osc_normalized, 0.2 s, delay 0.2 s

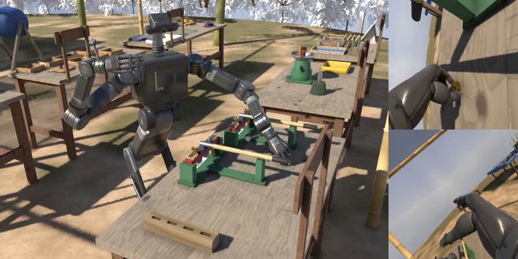R 388 -307 585, 30 95 -1, 92 -28 28, 96, tips 15 -12 123, 21 106 124, 4 106 125, -13 107 122, -28 104 102. L 656 311 15, 14 42 -90, -95 33 0, 6, tips 15 -31 124, 16 -59 125, 7 -44 71, -10 -40 63, -21 -39 57. Base. Camera 1792 -962 945, -76 50 -41, 56 83 -2

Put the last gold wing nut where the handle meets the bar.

[0.003, 0.000, -0.001, 0.000, 0.000, 0.000, -1.00, 0.000, 0.000, 0.000, 0.000, 0.000, 0.000, 0.000, 0.000, 0.000, 0.000, 0.000, 0.000, 0.000, 0.000, 0.000, -0.043, -0.050, 0.187, 0.000, 0.000, 0.000, 1.00, 0.000, 0.000, 0.000, 0.000, 0.000, 0.000, 0.000, 0.000, -0.011, 0.000, -0.006, -0.004, 0.000, 0.000, 0.000, 0.000, 0.000, 0.000]
